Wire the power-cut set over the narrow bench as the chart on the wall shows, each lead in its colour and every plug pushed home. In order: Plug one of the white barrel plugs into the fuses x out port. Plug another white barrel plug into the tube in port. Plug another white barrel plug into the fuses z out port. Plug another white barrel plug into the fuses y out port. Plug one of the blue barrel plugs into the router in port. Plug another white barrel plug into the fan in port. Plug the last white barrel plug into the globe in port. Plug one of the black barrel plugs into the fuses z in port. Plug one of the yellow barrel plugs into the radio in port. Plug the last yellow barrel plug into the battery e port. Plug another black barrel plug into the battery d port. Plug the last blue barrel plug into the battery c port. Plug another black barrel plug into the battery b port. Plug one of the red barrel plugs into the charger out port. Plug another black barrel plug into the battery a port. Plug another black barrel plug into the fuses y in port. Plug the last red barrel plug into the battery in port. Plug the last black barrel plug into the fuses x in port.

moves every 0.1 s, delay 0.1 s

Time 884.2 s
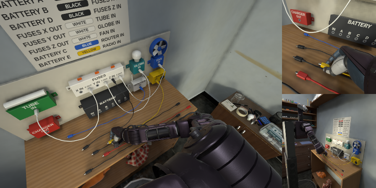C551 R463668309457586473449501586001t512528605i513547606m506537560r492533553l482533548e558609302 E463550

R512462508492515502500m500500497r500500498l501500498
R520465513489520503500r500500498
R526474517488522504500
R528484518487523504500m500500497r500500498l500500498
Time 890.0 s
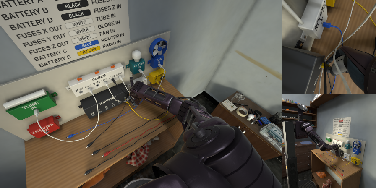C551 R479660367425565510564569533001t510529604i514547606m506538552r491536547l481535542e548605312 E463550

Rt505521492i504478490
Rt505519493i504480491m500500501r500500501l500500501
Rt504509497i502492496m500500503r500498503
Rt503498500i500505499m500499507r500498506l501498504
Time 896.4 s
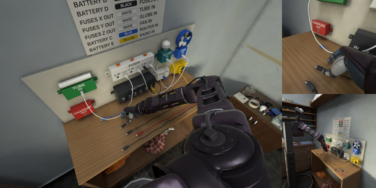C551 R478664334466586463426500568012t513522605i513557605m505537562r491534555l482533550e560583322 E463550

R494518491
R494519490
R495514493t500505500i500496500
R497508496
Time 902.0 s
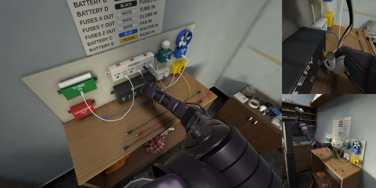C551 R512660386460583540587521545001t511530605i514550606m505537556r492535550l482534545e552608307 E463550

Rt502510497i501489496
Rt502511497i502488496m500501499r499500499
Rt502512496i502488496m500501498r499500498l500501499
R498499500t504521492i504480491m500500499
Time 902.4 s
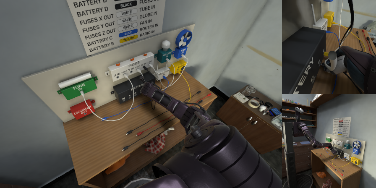C551 R512660386460583540587521545001t511530605i513549606m505538555r491535549l481534544e552608307 E463550

R497498500500501500500t505531484i506469483
R496498501499503500500t506535481i508466479m500500499
R495498502499505499500
R494499503499507499500t507534481i508466479r500501499l501500499
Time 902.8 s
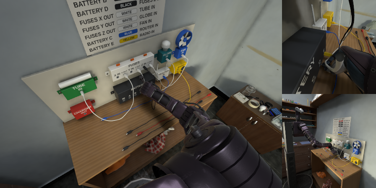C551 R511660387463583541589520540000t510532604i513549606m505538554r491535548l481535544e550608308 E463550

R493499503499508499500m500500499
R492499504499506500500
R492499505
R491499505
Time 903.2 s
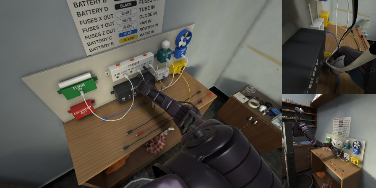C551 R510660388466584542592520533000t509533604i513550606m505538553r491536547l482535543e544608309 E463550

R491499506
R492499505
hold
R493500503
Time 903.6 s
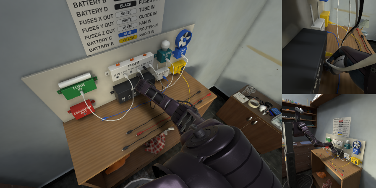C551 R509660389466584542592520533000t508534603i513551606m505538553r491536547l482535543e543608310 E463550

hold
hold
R497501501502495501500
R501501500502492501500t508527486i507467482
R503502499502491501500t508524488i506469485
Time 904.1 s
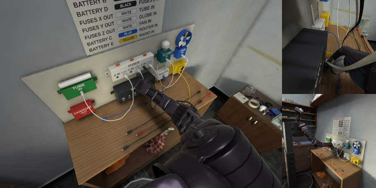C551 R509660388465584542591520536000t508534603i513551606m505538553r491536547l482535543e546608309 E463550

R503502499502492501500t506523490i505472487
R502502499501494501500t506522490i505474488
Rt505522491i504475489
Rt505522491i504477490
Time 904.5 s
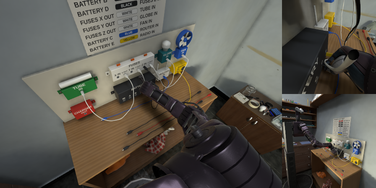C551 R511660388460583540587521545000t511531605i514549606m505538553r491536547l482535543e550608308 E463550

Rt504521491
Ri504478490
Rt504521492i504479491
hold
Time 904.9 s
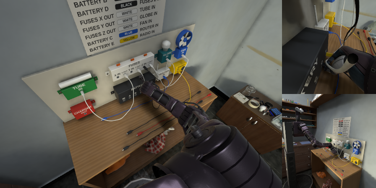C551 R511660388460583540587521545000t511530605i513549606m505538553r491536547l482535543e550608308 E463550

Rt504520492i504480491
R500500499t503512495i502488495m500500502r500500501l500500501
Rt502499499i500501499m500499504r500498505l501499505
Rt502493500i500508500m500499508r500499505l500499504
R501497497t502492500i500508500r500499503l501498505
R506488491t501493500i499507500r500500502l500499503e517495498
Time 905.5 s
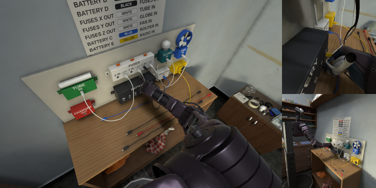C551 R511660387460583539587521545008t513524605i513554605m505536560r491535552l482533547e551608307 E463550

R513479483501497500500t500497500i499503500m500500502
R521474472502489499500r500500502l500500501
R525474463503481498500t500501500i500499500m500500501l500500501
R526476458503476498500i500499500
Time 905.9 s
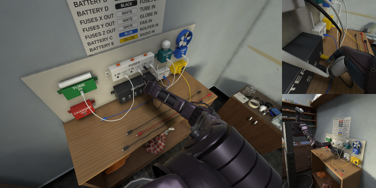C551 R517652380457582537583519553013t513521605i512557605m505536562r491535554l482533549e569602303 E463550

R525479458503474498500r500499501e564448484
R523482460503475498500
R519485465502479499500
R514488471501485499500
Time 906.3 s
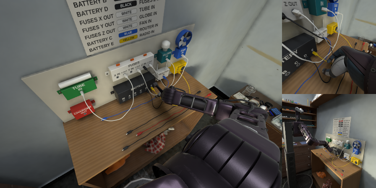C551 R528644362448582524559513580012t513522605i513557605m505536562r491534555l482533550e590582298 E463550

R509491479500491499500
R504495489e507482500
R500498496500498500500e502491502
hold
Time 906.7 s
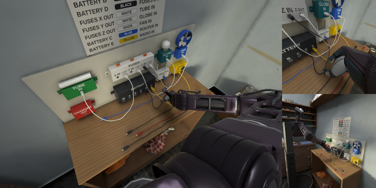C551 R531641357447582520552513584012t513522605i513557605m505536562r491534555l482533550e594573298 E463550

hold
hold
B497499506
B490496521
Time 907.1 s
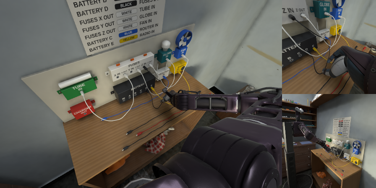C551 R531641356447582520552513585012t513522605i513557605m505536562r491534555l482533550e595572298 E463550

B482493540
B476490555
B473489562
B473489561
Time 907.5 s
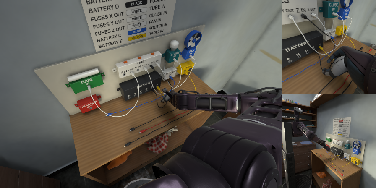C551 R531641357447582520552513585012t513522605i513557605m505536562r491534555l482533550e594572298 E463550

B477491552
B484494538
B492497520
hold
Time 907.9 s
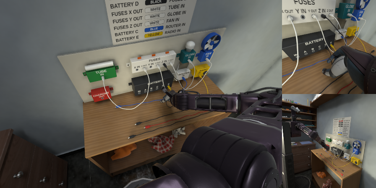C551 R531641357447582520552513585012t513522605i513557605m505536562r491534555l482533550e594572299 E463550

hold
hold
hold
R488501494500499500500
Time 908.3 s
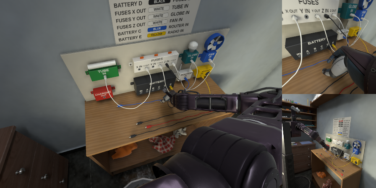C551 R531641356447582520552513585012t513522605i513557605m505536562r491534555l482533550e594572298 E463550

R475502489500498500500
R460503483501495499500
R451504479502491499500
R445505476502487498500
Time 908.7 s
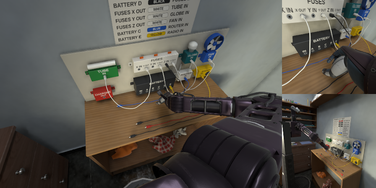C551 R518643350446583517546511588012t513522605i513557605m505536562r491534555l482533550e590584297 E463550

R443506476502485498500e474538501
R442506476502483498500e471535503
R442509477503481498500e470532502
R444516479503480498500e468530500
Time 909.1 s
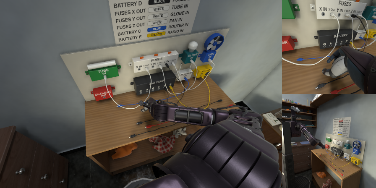C551 R498645341446584509529508596012t513522605i513557605m505536562r491534555l482533550e578599297 E463550

R449525485503480498500e468526501
R464533504503481498500e475515507
R477537526502482498500e479504516
R485529545502484498500e479494525
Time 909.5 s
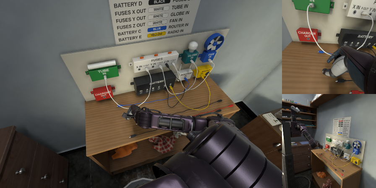C551 R480655338448585499502503600012t513522605i513557605m505536562r491534555l482533550e567607300 E463550

R486519553502486499500
R487509551502489499500
R489505545501492499500
R491502536501495499500
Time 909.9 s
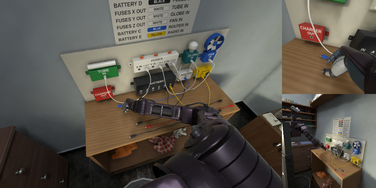C551 R473663358451587490482501598012t513522605i513557605m505536562r491534555l482533550e556603310 E463550

R494501528
R497500516
hold
hold
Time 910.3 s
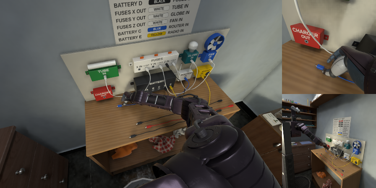C551 R471664366451587490480500598012t513522605i513557605m505536562r491534555l482533550e550601314 E463550

hold
hold
R494509498
R489517496500501501500
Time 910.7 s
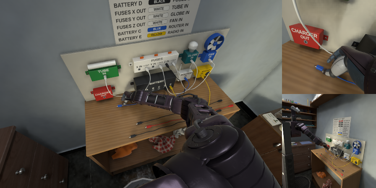C551 R470665366451587490480500598012t513522605i513557605m505536562r491534555l482533550e549602314 E463550

R489519496
R492514497t500505500i500494500
R495507499
R497504499t500505500i501494500
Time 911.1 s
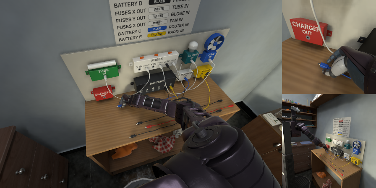C551 R467671365450586490481500598008t513524605i513554606m505536562r491534555l482533550e544605312 E463550

Rt500505500i501494500
Rt500504500i501494500
Rt500502500i500498500
Rt500507498i501492497
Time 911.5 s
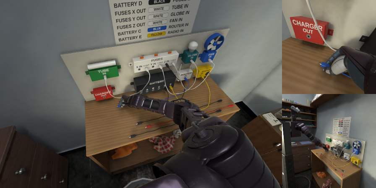C551 R467671365450586490481500598002t513528605i513549606m505536562r491534555l482533550e544606312 E463550

Rt501512496i502487495m500500498r500500498l501500498
R501497492t501515495i503485494m500500497
R505492481500502500500r500500497
R512487468499505500500t500510497i501489497m500500497l501500498e531506483
